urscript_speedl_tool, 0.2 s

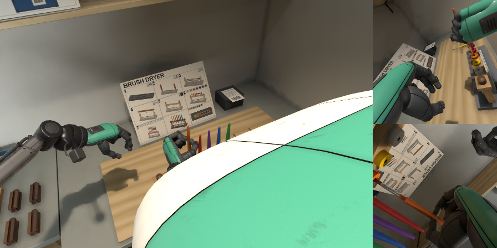R -12 483 485, 59 -1 81, -81 -1 59, 1, tips 19 34 106, 19 55 108, 7 45 63, -10 42 56, -22 41 51. L -225 513 461, 23 96 13, -66 26 -70, 22, tips 15 -28 124, 24 -65 125, 7 -65 125, -10 -40 66, -21 -39 60. Base. Camera 763, -3 66 75, 100 5 0

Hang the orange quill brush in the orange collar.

speedl(in_tool([0.087, 0.001, 0.000, 0.00, 0.00, 0.00]), a=5) # right
rq_move(255) # right
set_thumb([0.000, 0.000, 0.000]) # right
set_index([0.000, 0.000, 0.000]) # right
set_middle([0.000, 0.000, 0.000]) # right
set_ring([0.000, 0.000, 0.000]) # right
set_little([0.000, 0.000, 0.000]) # right
speedl(in_tool([0.000, 0.000, 0.000, 0.00, 0.00, 0.00]), a=5) # left
rq_move(194) # left
set_thumb([0.000, 0.000, 0.000]) # left
set_index([0.000, 0.000, 0.000]) # left
set_middle([0.000, 0.000, 0.000]) # left
set_ring([0.000, 0.000, 0.000]) # left
set_little([0.000, 0.000, 0.000]) # left
set_base([0.000, 0.000, 0.00])
